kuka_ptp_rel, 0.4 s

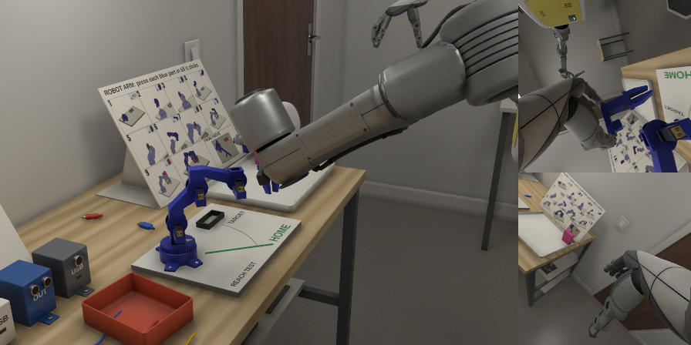R joints 64 106 -49 115 -77 59 -165, 498 -360 302, 0 0 -100, 96 29 0, 104, tips 9 -10 133, 25 112 135, 6 113 135, -11 113 131. L joints 58 106 -89 109 11 51 -13, 543 390 223, 80 -43 -41, 46 89 -3, 38, tips 13 -14 134, 16 -88 135, 7 -49 67, -12 -47 60. Torso joints 706. Camera 52 1268 545, 45 -81 -36, -87 -48 0

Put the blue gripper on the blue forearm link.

L: PTP_REL {A1 -2.04, A2 -4.43, A3 0.08, A4 -14.67, A5 -1.44, A6 23.20, A7 -8.67}
L: GRIP(23.0)
